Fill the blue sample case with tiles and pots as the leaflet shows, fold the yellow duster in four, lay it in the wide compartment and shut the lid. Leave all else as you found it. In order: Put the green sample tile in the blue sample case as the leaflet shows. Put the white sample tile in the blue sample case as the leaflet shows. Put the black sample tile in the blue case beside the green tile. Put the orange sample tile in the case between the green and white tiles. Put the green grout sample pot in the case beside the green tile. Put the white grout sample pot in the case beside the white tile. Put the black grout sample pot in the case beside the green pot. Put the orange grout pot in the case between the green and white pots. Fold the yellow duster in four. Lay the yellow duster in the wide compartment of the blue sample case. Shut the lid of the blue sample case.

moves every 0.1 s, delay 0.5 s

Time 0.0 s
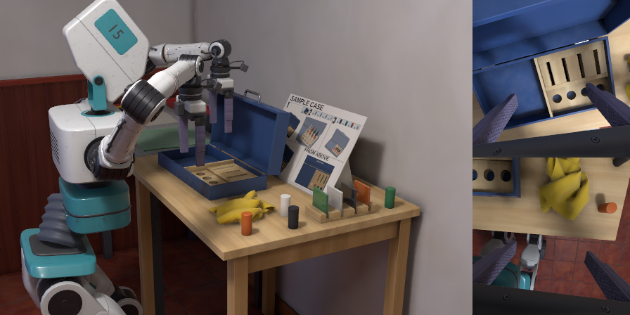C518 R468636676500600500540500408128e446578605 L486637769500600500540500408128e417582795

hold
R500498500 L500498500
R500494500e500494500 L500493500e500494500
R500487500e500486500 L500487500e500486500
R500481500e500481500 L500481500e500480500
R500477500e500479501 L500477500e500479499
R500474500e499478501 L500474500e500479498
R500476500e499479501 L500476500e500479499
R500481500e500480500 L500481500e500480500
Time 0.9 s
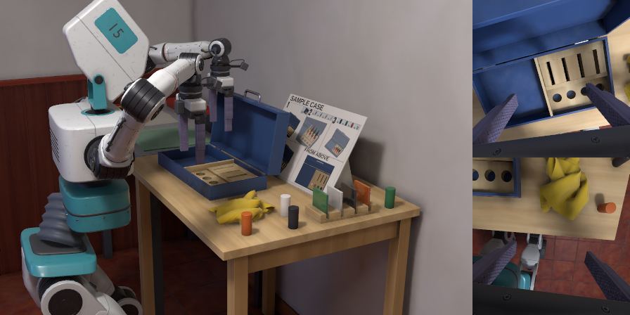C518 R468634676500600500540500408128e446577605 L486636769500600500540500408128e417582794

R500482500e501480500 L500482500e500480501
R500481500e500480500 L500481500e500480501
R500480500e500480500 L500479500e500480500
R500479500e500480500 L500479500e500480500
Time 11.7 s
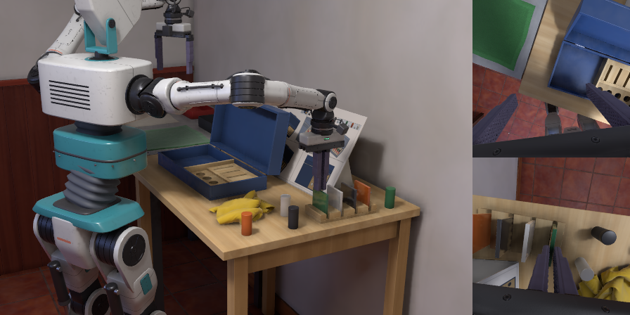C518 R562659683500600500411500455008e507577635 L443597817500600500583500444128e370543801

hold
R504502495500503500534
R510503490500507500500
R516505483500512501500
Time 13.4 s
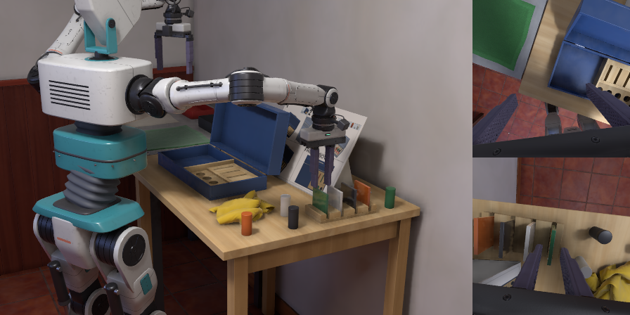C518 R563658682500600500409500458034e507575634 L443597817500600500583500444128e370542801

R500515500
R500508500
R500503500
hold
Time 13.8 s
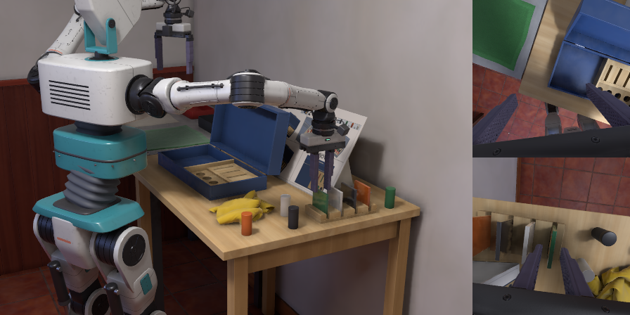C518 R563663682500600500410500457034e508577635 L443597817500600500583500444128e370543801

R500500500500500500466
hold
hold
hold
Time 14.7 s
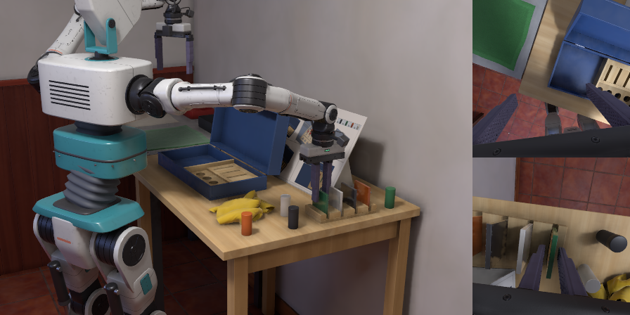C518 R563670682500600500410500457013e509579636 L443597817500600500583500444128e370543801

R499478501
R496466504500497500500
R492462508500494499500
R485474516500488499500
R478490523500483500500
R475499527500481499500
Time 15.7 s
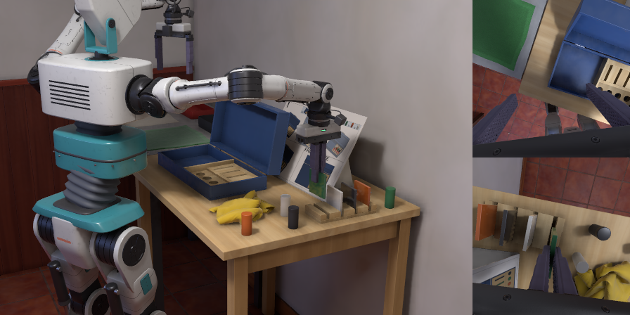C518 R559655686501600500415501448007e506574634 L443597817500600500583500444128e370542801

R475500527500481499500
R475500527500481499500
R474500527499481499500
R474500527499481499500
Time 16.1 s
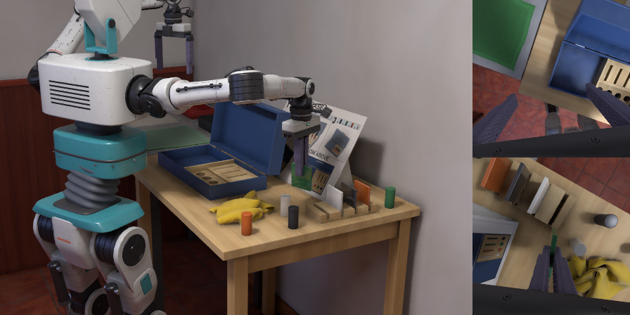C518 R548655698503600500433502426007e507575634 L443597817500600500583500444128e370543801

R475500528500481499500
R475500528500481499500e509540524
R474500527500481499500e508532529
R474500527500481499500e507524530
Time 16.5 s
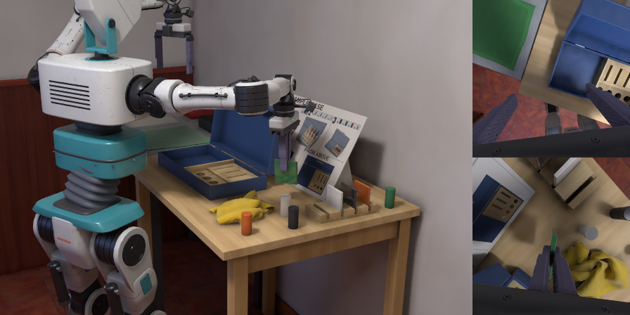C518 R537655709504600500457502410007e511583638 L443597817500600500583500444128e370542801

R474500527500481499500e507514530
R474500527500481499500e507507531
R474500527500481500500e507503529
R474499528500481500500e506502532
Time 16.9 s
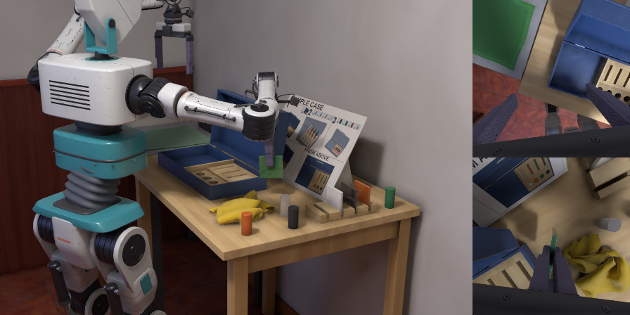C518 R526655721506600501485502401007e515602647 L443597817500600500583500444128e370543801

R474500527500481499500e505499532
R476502525500482499500e504495529
R479505523500485500500e503494525
R487513514501491500500e500498514
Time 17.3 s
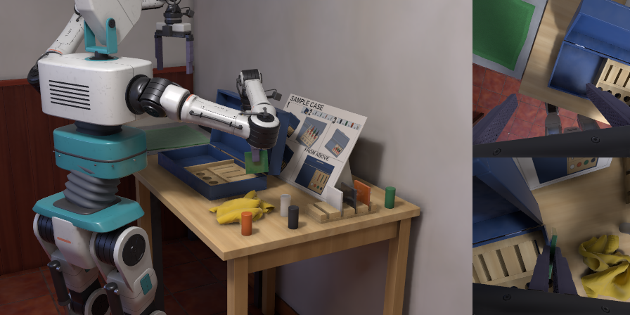C518 R514655733507600502514501401007e519610660 L443597817500600500583500444128e370542801

R495518505501496500500
R499513500
hold
hold
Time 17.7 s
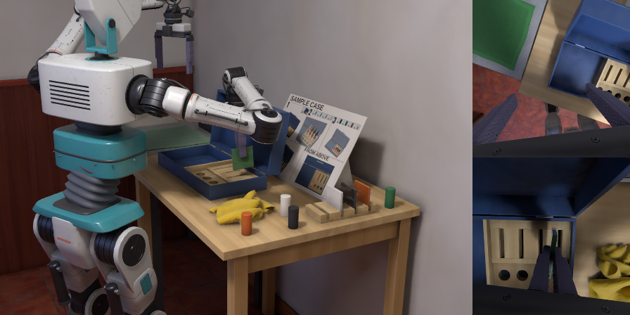C518 R503655745508600504542500409007e521609674 L443597817500600500583500444128e370542801

hold
R500501499
R499503499
R499505500
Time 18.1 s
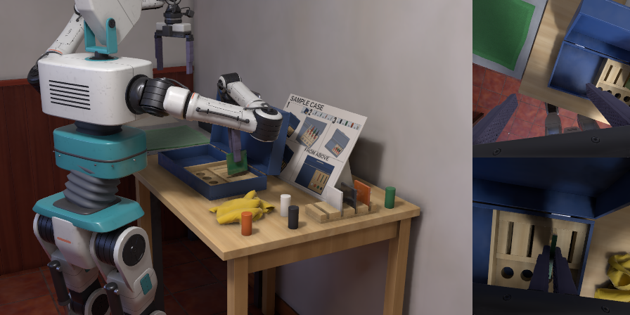C518 R500661748508600505550501413007e521610676 L443597817500600500583500444128e370542801

R499505500
R499504500
R499503499499500500500
R499504499
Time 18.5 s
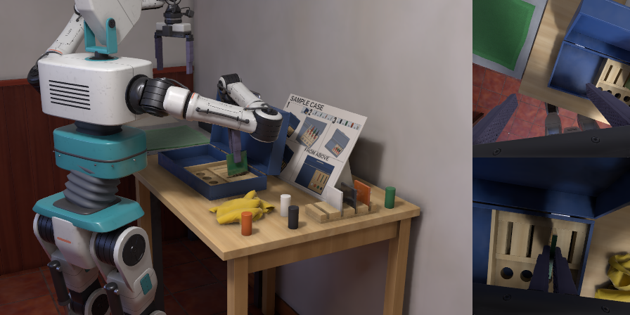C518 R500661748507600505549501413007e521610676 L443597817500600500583500444128e370542801

R500504500499500502500
R501505501499500503500
R502505501498500503500
R501505501498500503500
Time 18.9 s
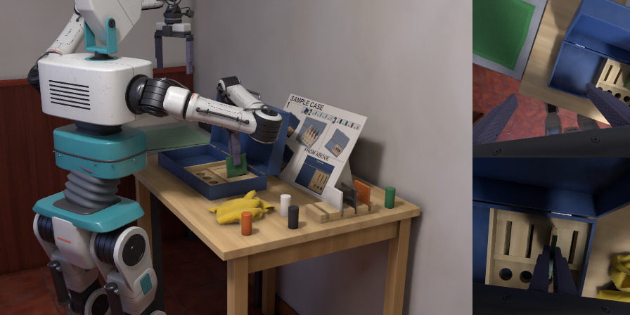C518 R499664748507600505549501413007e521611676 L443597817500600500583500444128e370542801

R501504500498500503500
R501505500499500502500
R501505500499500501500
R501505501
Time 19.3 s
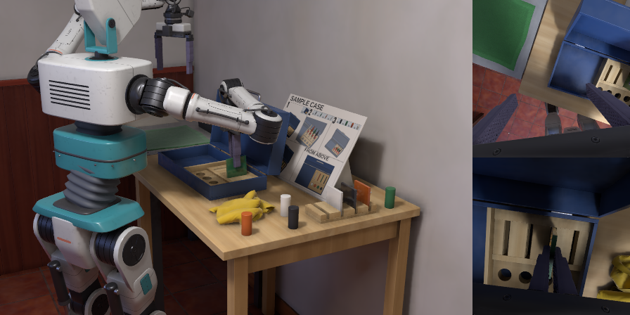C518 R499666748504600503549500413007e521611676 L443597817500600500583500444128e370542801

R500505501
R500505500
R500504500
hold
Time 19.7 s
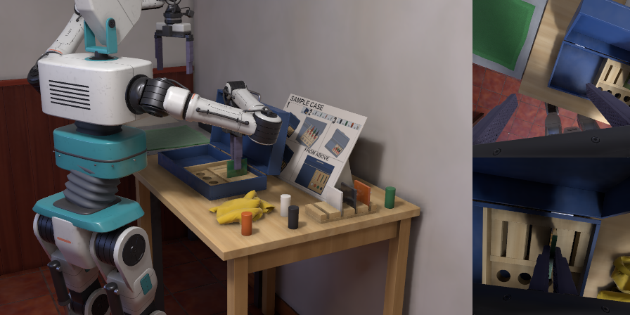C518 R500668748501600500549500413007e520612677 L443597817500600500583500444128e370542801

hold
R500500500
hold
hold
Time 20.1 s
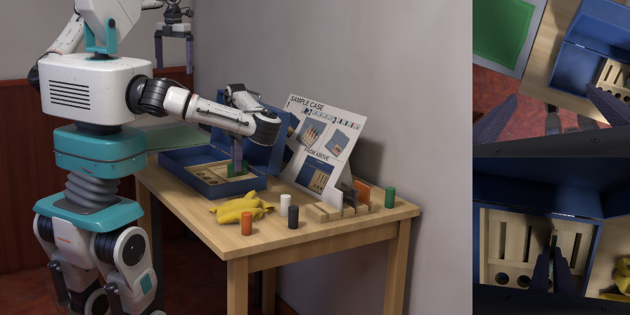C518 R500670748500600500549500413007e520613677 L443597817500600500583500444128e370542801

hold
R500500500500500500515
hold
hold
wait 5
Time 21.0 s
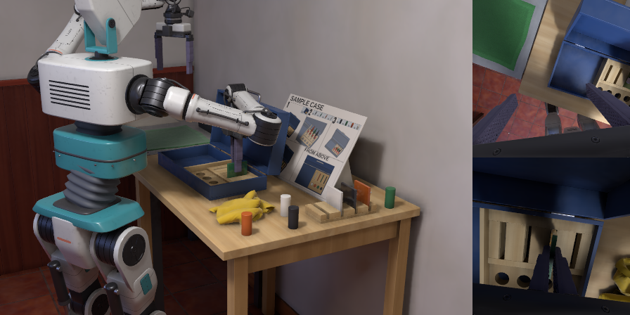C518 R500670748500600500549500413007e520613677 L443597817500600500583500444128e370542801

R500491500
R500480500
R500464500
R501453499500501501512e506475504
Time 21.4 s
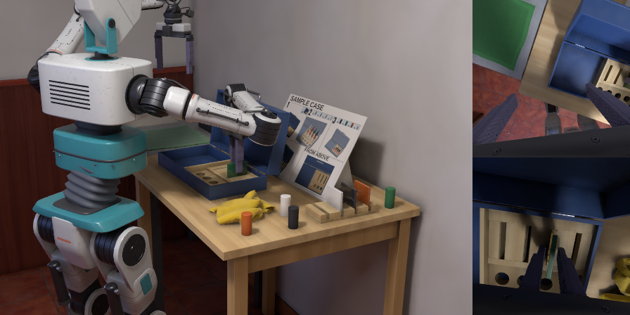C518 R500670748500600500549500413022e520613677 L443597817500600500583500444128e370542801

R507452493500505501500e507464495
R516458486500510500500e504468487
R523474480500515500500e501477475
R528491477500518500500
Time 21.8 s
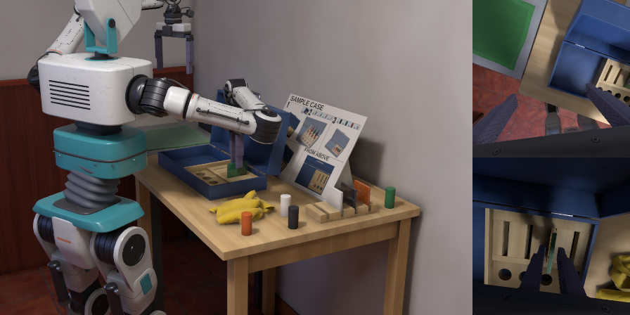C518 R500664748500600500549500413022e520612677 L443597817500600500583500444128e370542801

R531499475500520500500
R531500475500520500500
R530500475499519500500
R530500475499519500500
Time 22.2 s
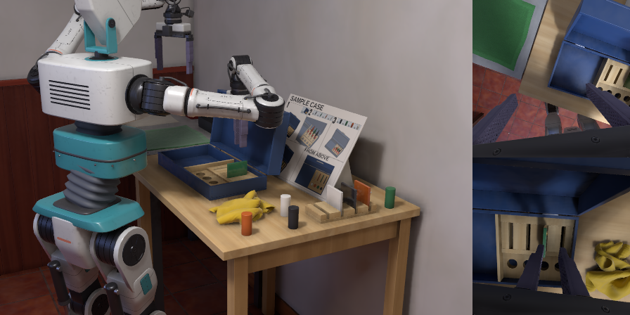C518 R505645745500600501540500408034e523599676 L443597817500600500583500444128e370542801

R530500475500519500500
R530501475500519500500
R530500475500519500500
R531500475500520499500
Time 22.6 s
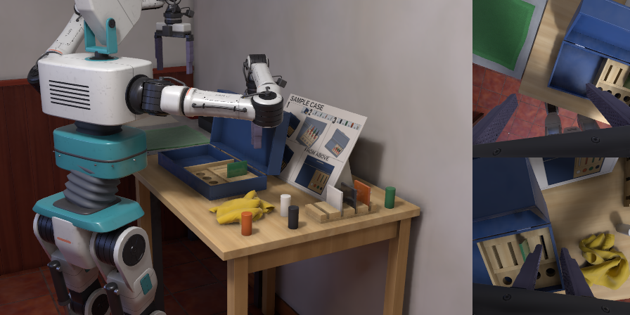C518 R518644734500600500512500401034e521595662 L443597817500600500583500444128e370542801

R531500475500520499500
R530500475500519500500
R530500475500519500500
R530500475499519499500
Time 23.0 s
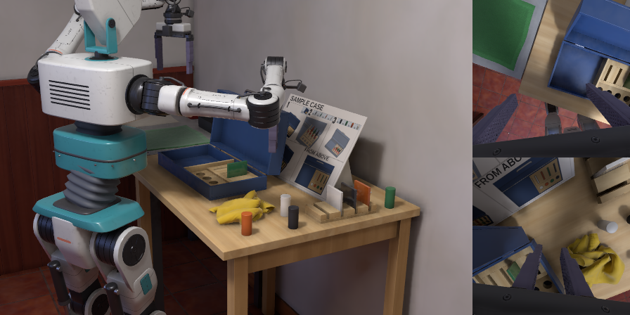C518 R531644723499600500483500402034e518593652 L443597817500600500583500444128e370542801

R530500475499519499500
R530500475500519500500
R530500475500519500500
R530500475500520499500
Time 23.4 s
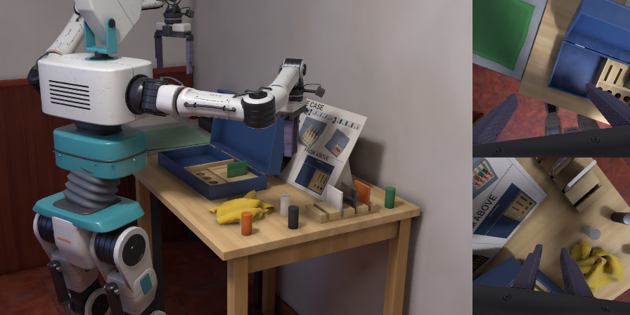C518 R544644712499600501454500411034e515592645 L443597817500600500583500444128e370542801

R530501475500520499500
R530504476500519499500
R525518480499515500500
R519532484499512500500
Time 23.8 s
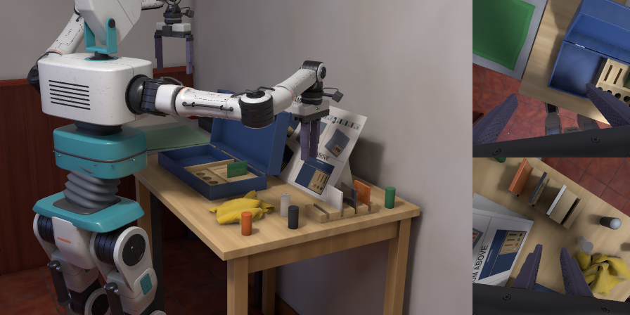C518 R557644701499600500431500428034e514591642 L443597817500600500583500444128e370542801

R511534491500507499500
R504526497
R500513500
hold
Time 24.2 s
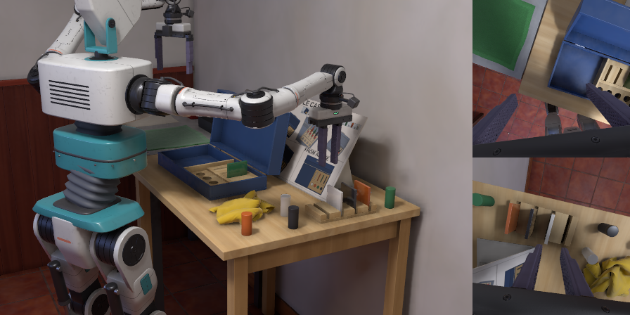C518 R570645690500600501413500451034e514591642 L443597817500600500583500444128e370542801

hold
R500506501
R500513501
R500519500
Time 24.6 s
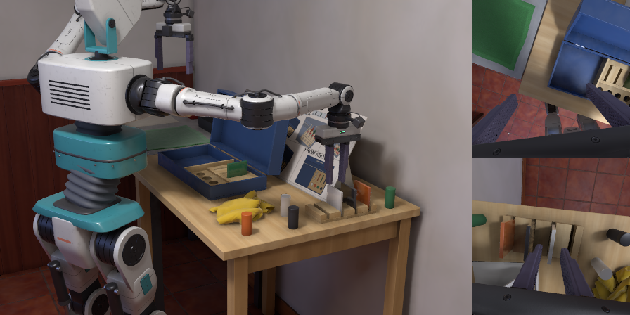C518 R574658687500600500409500459034e514592642 L443597817500600500583500444128e370542801

R501522500
R500520500
R500515501
R500508500
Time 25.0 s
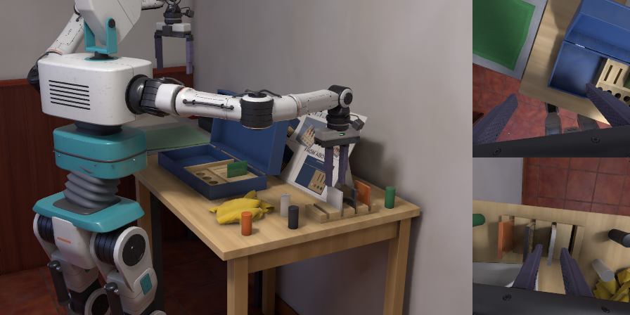C518 R574660687500600500409500458034e514592642 L443597817500600500583500444128e370542801

R500503500
hold
R500500500500500500466
hold
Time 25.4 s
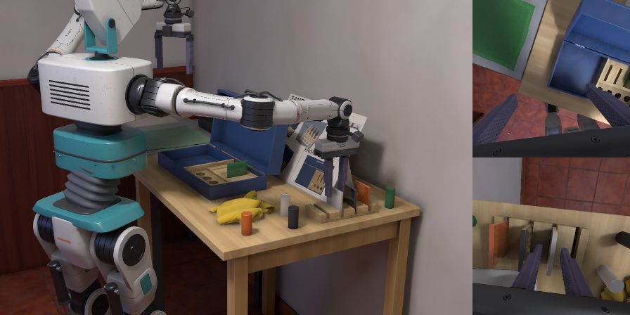C518 R574669687500600500409500458034e514593642 L443597817500600500583500444128e370542801

hold
hold
hold
hold
hold
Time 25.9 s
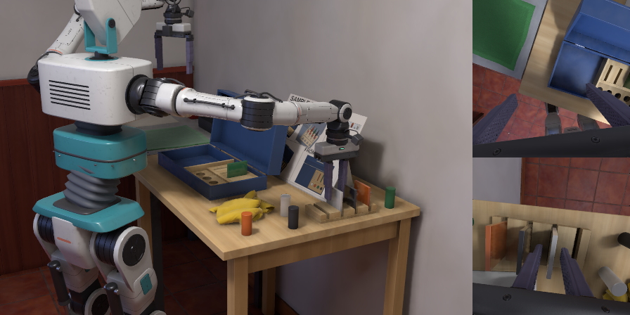C518 R574670687500600500409500458034e514593643 L443597817500600500583500444128e370542801

hold
R500490500
R500479500
R500464500
R499454501
R495449502499498500500
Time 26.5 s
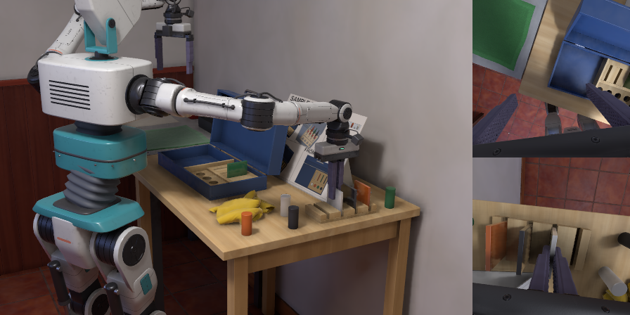C518 R574670687500600500409500458007e514593643 L443597817500600500583500444128e370542801

R489451505499495500500
R476465512500489500500
R464481519500484500500
R458493522499482499500
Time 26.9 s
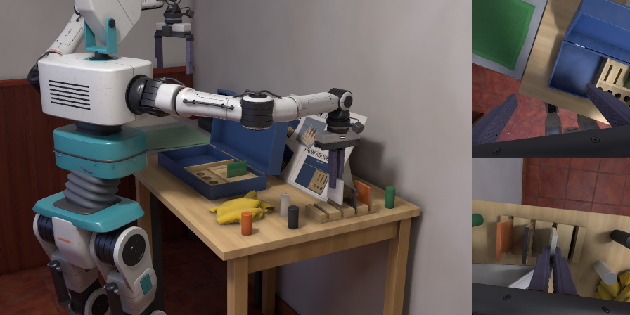C518 R574659687500600501409500458007e514592642 L443597817500600500583500444128e370542801

R456499523499482500500
R455501523500481500500
R455501523500481500500
R456501523500481500500
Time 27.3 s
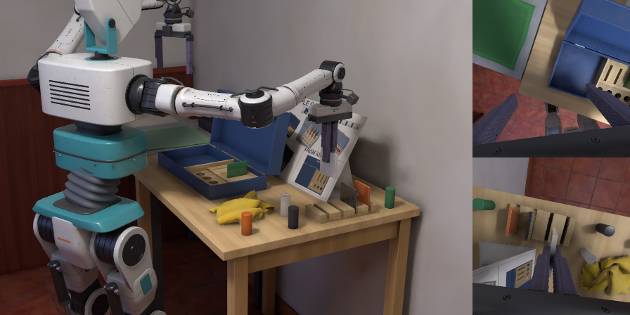C518 R567641691501600500415501448007e513590641 L443597817500600500583500444128e370542801

R457501525500481500500
R459501527500481500500
R461500529500481500500
R463500531500481500500
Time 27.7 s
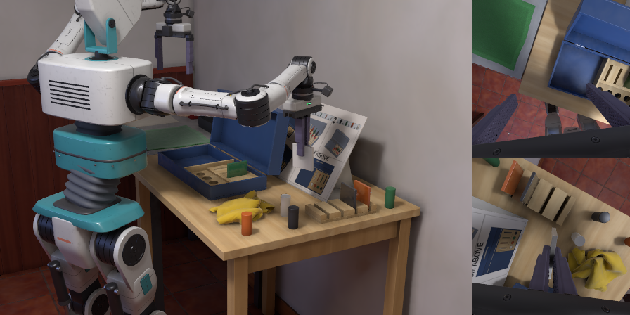C518 R548640701504600499432502426007e511588637 L443597817500600500583500444128e370542801

R465500532500481500500e514507528 Le499500500
R467500534500481500500
R469499536500482500500
R471501538499482500500
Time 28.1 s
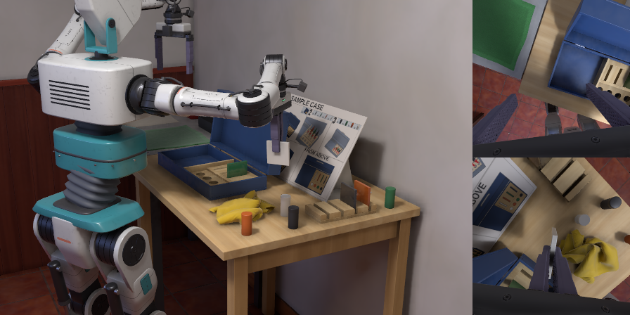C518 R530640712505600500456502410007e512589639 L443597817500600500583500444128e370542801

R473501540500481499500
R474500541500481499500e508503547
R474499542500481499500e505491546
R475499543500481499500e502488545
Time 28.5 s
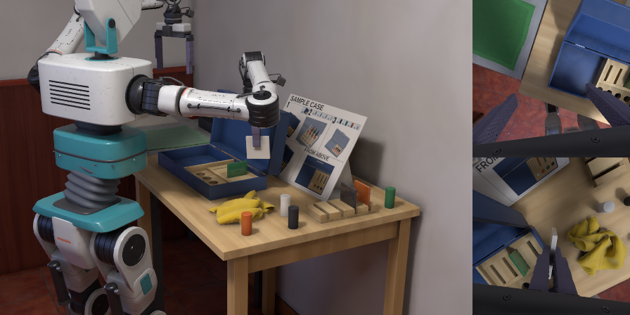C518 R515640726506600501483502401007e518593651 L443597817500600500583500444128e370542801

R475500543501482499500e499488544
R476503542501482499500e495491545
R477506540500483499500e493496543
R482516531500486500500e493503531
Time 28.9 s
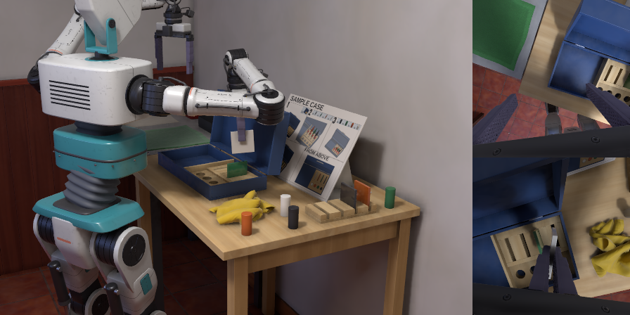C518 R503640743507600501512501401007e523596672 L443597817500600500583500444128e370543801

R488527521501491500500
R495534510501496500500
R499535503
R500530500500499500500
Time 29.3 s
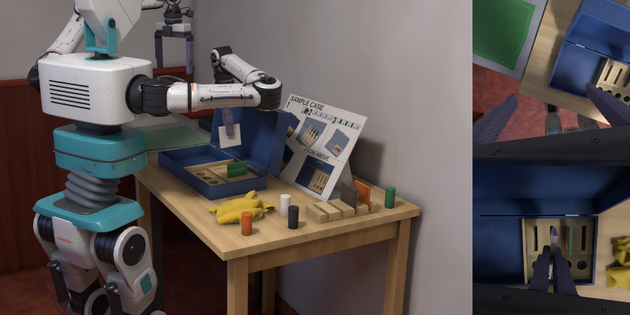C518 R492641762508600503539500408007e522591693 L443597817500600500583500444128e370542801

R500523500
R500513500
hold
hold
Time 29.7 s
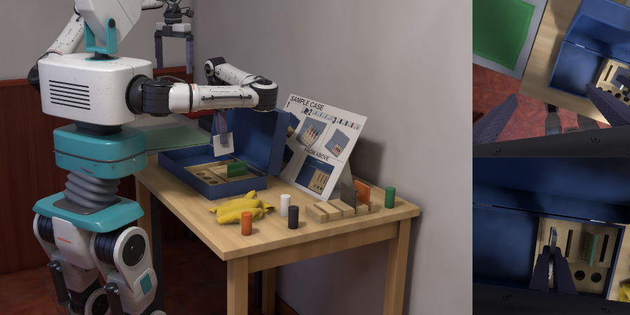C518 R488653770508600504549500413007e520594702 L443597817500600500583500444128e370542801

hold
R499500499
R499502499
R499504499
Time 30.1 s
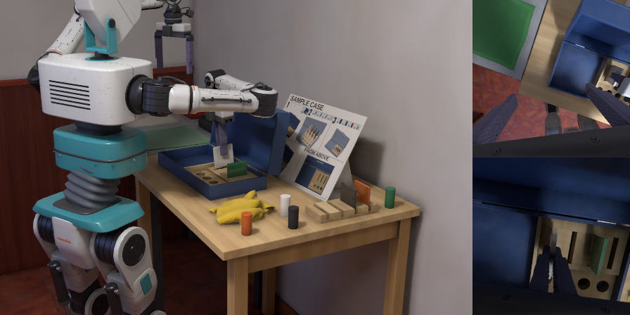C518 R488662770508600504550500413007e520599702 L443597817500600500583500444128e370542801

R499504500
R499504500
R498504499
R499504499500500501500
R500504500499500503500
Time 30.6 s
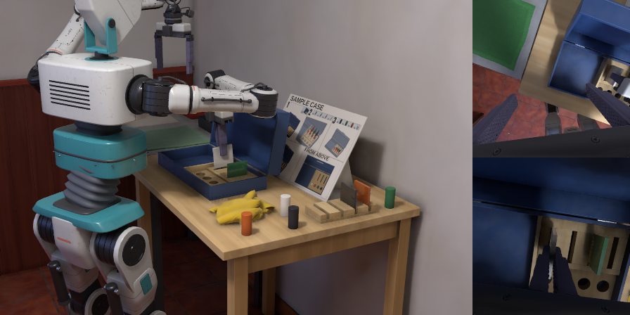C518 R488662769508600504550500413007e520599701 L443597817500600500583500444128e370542801

R501504500498500504500
R501505501498500503500
R501505501498500503500
R501505501
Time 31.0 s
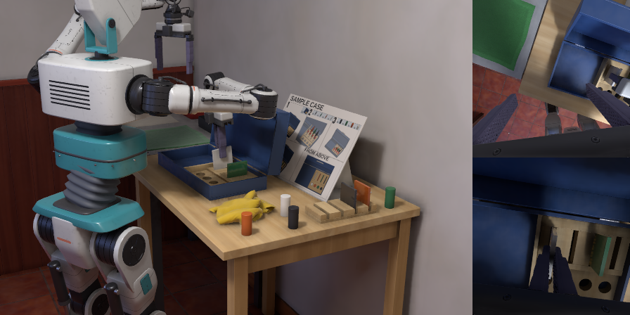C518 R487664769507600504550500413007e519600701 L443597817500600500583500444128e370542801

R501505500499500502500
R501505500
R501505500
R501505500
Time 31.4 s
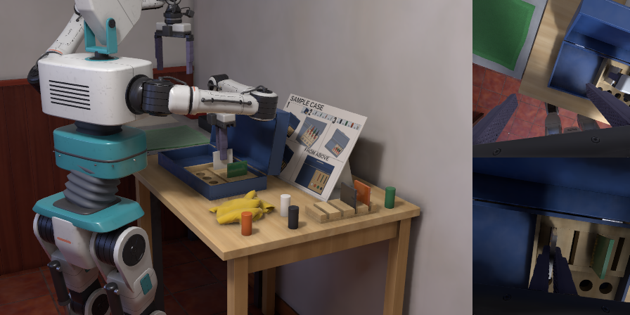C518 R487666769503600501550500413007e519601701 L443597817500600500583500444128e370542801

R500504500
R500503500
hold
R500501500
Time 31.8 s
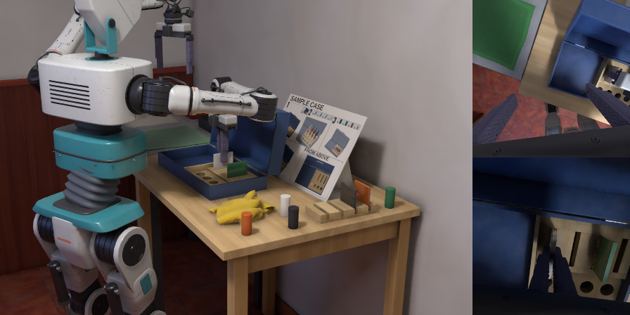C518 R488669769500600500550500413007e519602701 L443597817500600500583500444128e370542801

hold
hold
R500501500500500500515
hold
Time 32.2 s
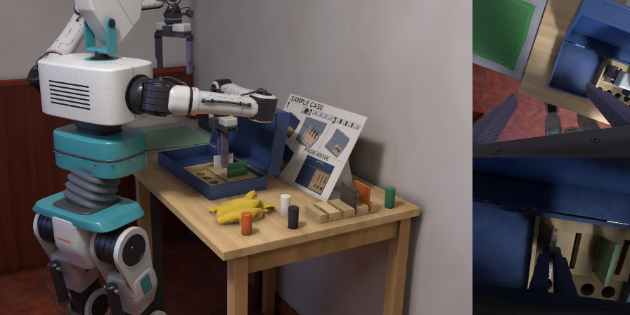C518 R488670770500600500550500413007e519603701 L443597817500600500583500444128e370542801

hold
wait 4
R500500500
hold
hold
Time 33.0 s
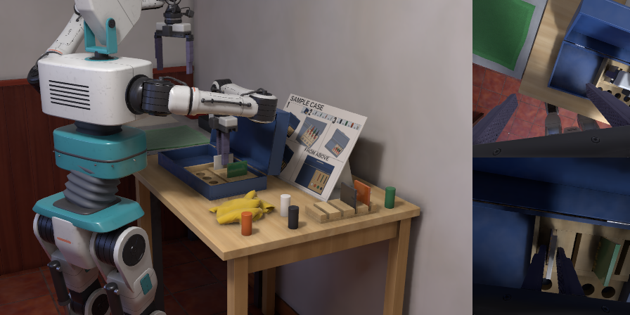C518 R488670770500600500550500413022e519603701 L443597817500600500583500444128e370542801

R500491500
R501480498500501500512
R506473491500504500500
R513472483500508500500
R522481471500513500500
R527492462500517500500
R529499458500519500500
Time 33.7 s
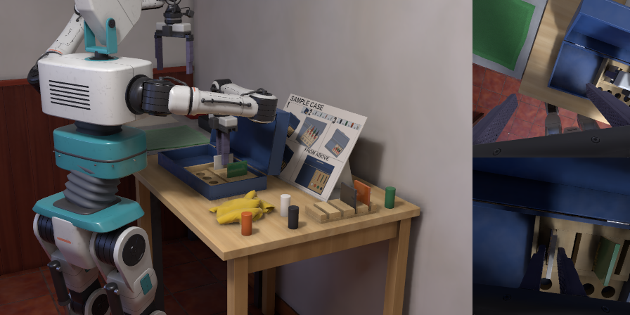C518 R488669769500600500550500413022e519603701 L443597817500600500583500444128e370542801

R530499459499519500500
R530499459499519500500
R530499459499519500500
R531499460500518500500
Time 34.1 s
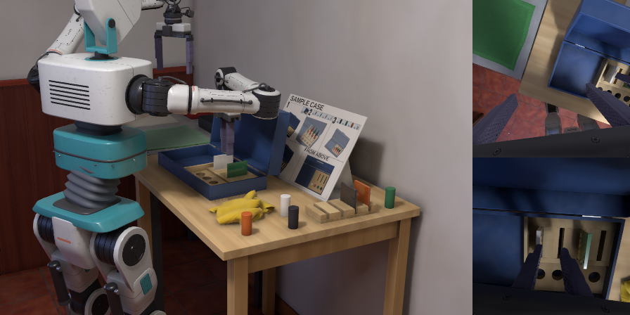C518 R492659764500600500542500409034e522598693 L443597817500600500583500444128e370542801

R532499462500518500500
R533499464499519500500
R535499466499519500500
R538498468500519500500
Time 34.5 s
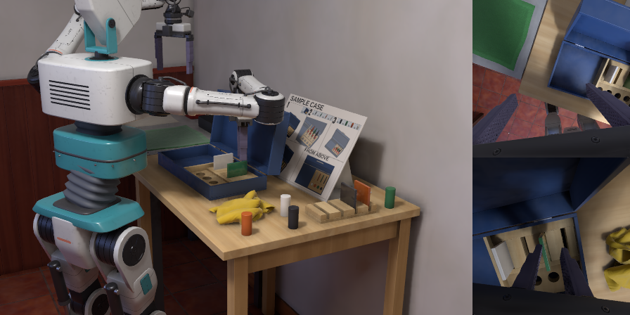C518 R506658744500600500511500401034e523597671 L443597817500600500583500444128e370542801

R539498470500518500500
R540499472500518500500
R542499474499519499500
R544499476499519499500
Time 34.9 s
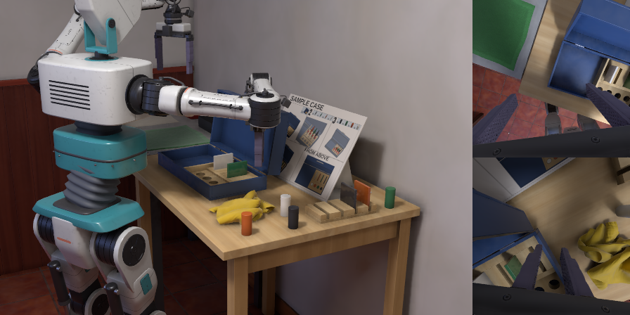C518 R520657727500600500483500401034e518594652 L443597817500600500583500444128e370542801

R545498478500519499500
R546498479500518500500
R547499480500518500500
R547499481499519499500
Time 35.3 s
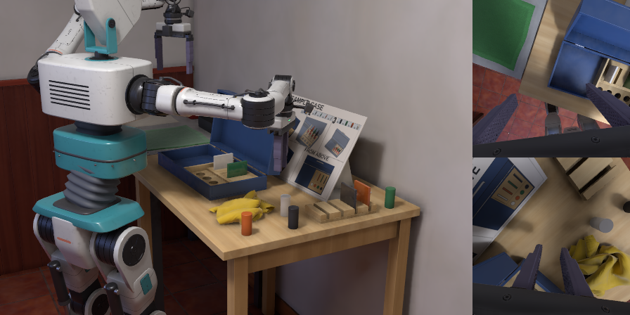C518 R537657714499600501456500410034e514592642 L443597817500600500583500444128e370542801

R547499481499519499500
R546499482500518499500e509500521 Le499500500
R542500484500516499500
R530504489499511498500
